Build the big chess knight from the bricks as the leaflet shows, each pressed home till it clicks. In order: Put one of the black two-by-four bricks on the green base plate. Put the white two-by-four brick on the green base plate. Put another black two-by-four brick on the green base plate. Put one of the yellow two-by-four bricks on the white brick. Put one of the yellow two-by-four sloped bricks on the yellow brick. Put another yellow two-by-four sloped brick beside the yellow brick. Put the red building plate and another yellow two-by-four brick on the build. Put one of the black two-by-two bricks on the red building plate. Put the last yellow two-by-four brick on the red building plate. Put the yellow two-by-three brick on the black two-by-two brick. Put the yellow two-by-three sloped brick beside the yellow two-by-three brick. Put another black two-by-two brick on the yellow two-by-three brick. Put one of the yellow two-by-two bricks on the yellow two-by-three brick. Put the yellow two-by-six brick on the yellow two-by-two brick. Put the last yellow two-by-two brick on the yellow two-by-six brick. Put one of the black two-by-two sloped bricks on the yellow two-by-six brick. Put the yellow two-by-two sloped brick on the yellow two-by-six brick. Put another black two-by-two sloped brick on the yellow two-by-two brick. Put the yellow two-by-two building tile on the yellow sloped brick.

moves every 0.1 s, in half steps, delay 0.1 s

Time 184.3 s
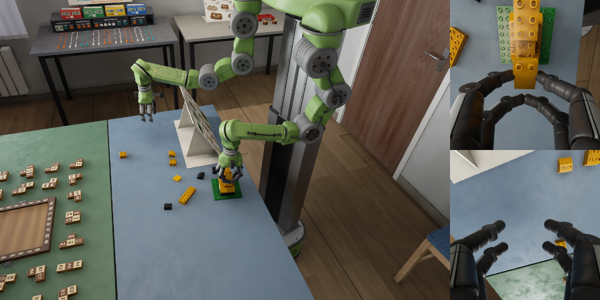C541 R409728579500600500498500400054t519465647i518535647m482535647r482465647e486673578 L509739480500600500599500514025t518520646i518479646m482494640r482505640e585683496

hold
Li499533483
hold
hold
L500504513
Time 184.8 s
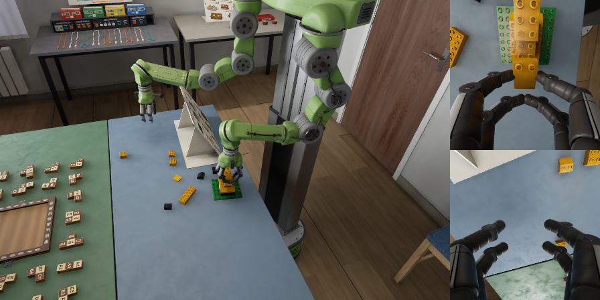C541 R409729580500600500498500400054t519465647i518535647m482535647r482465647e486673578 L509739480500600500599500514025t518520646i518479646m482494640r482505640e585683496

L498508525
L499512527
L500514519
L501514511
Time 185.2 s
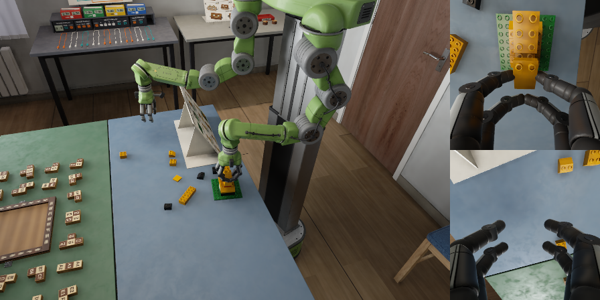C541 R409729580500600500498500400054t519465647i518535647m482535647r482465647e486673578 L509741485500600500599500514025t518520646i518479646m482494640r482505640e585684496

L501512504
L502510501
L502508501
hold
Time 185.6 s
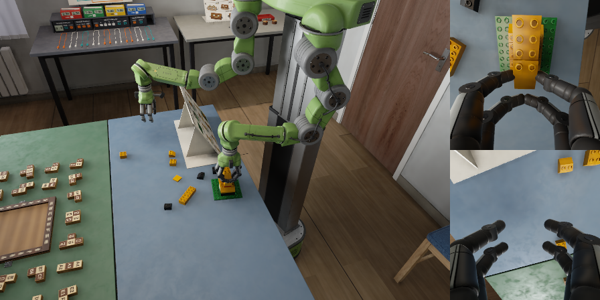C541 R409729580500600500498500400054t519465647i518535647m482535647r482465647e486673578 L508744486500600500599500514025t518520646i518479645m482494640r482505640e585685496

hold
L504510499i499533484
L504518499
L506524500
L506528500t501478491i499532485
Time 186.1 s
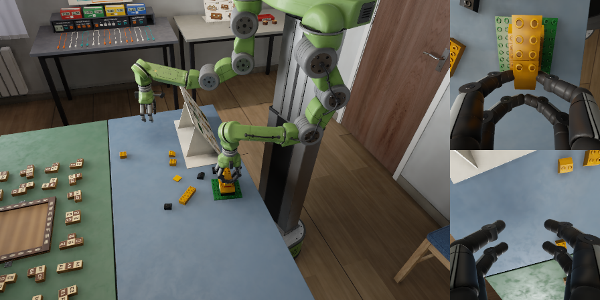C541 R410729580500600500498500400054t519465647i518535647m482535647r482465647e486673578 L508745486499600500599500514025t518521645i518480645m482494640r482505640e585685496

L506526500
hold
hold
hold
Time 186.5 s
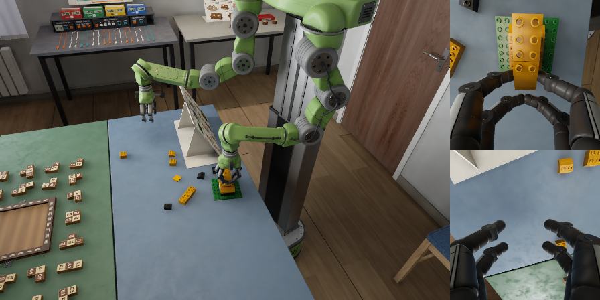C541 R410729580500600500498500400054t519465647i518535647m482535647r482465647e486673578 L508746486499600501599501514025t519521645i518480644m482494640r482505640e585685496

L506508502t500488496i500517494m500508496r500492496
L504496501t500499500i500500501m500501500r500499500
L504496501t500501500m500499500r500501500
Lt500502500i500499500m500499500r500501500
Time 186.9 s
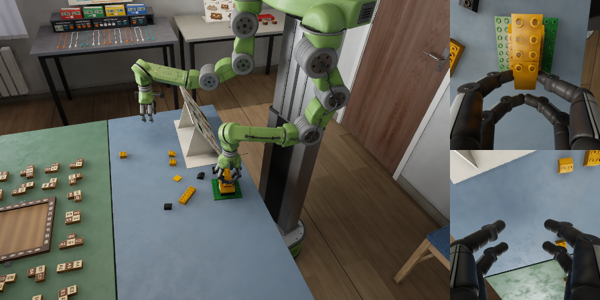C541 R409729580500600500498500400054t519465647i518535647m482535647r482465647e486673578 L508745486500600501599500514028t519522645i518478645m482494641r482506641e585685496

L504498501i500499500m500498500r500502500
Lt500502500i500498500m500498500r500502500
Rt500499500i500501500m500502500r500498500 Lt500509500i500491500m500484503r500516503
Rt500496500i500504500m500504500r500496500 L503498499t500512501i500485501m500478505r500523505
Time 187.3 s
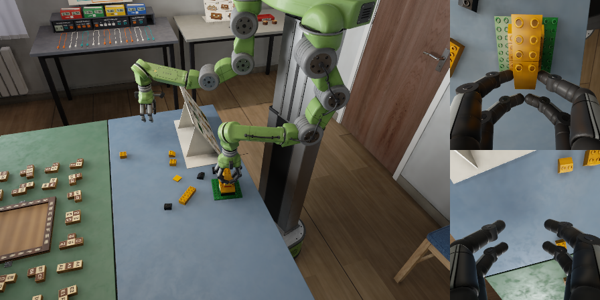C541 R409729580500600500498500400054t519465647i518535647m482535647r482465647e486673578 L509745486500600500599500514032t519524645i518476645m482491641r482508641e585685496

R503498499m500504500 Lt500509501i500488501m500478505r500522505
Li500495501m500485503r500515503
R503498497 L503498499m500492501r500508501
R506502481502494501500 L501484498500498500500
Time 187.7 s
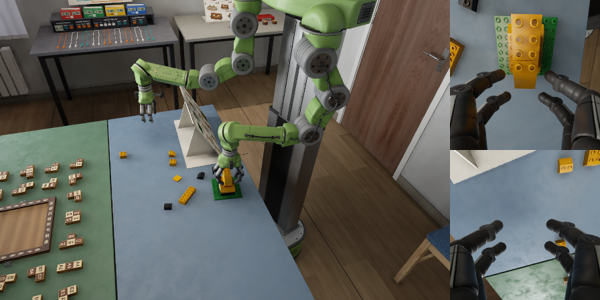C541 R409729579500600500498500400061t519462647i518539647m482538647r482462647e486673578 L509745486500600500599500514055t519535646i518464646m482468646r482532647e585685496

R511506455502486501500 L500466494m500498500
R517510424504478499500 L497446478500496500500
R524512396505470497500 L492434455500494500500r500501500
R532514384505464497500 L486436428500488500500
